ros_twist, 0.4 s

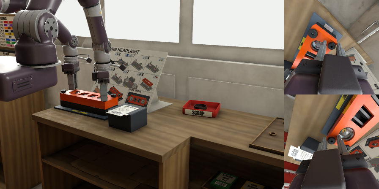R 455 -175 93, 0 0 -100, 84 55 0, 35. L 563 64 93, 0 -1 -100, 95 30 0, 35. Base. Camera -675 -857 470, 88 39 -27, 40 -92 -1

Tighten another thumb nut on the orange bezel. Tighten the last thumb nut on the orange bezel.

right_twist: {linear: {x: -0.002, y: 0.000, z: 0.002}, angular: {x: -0.01, y: -0.01, z: 1.78}}
right_gripper: {position: 0.035}
left_twist: {linear: {x: -0.001, y: 0.000, z: 0.000}, angular: {x: -0.02, y: 0.00, z: 1.79}}
left_gripper: {position: 0.035}
cmd_vel: {linear: {x: 0.000, y: 0.000}, angular: {z: 0.000}}
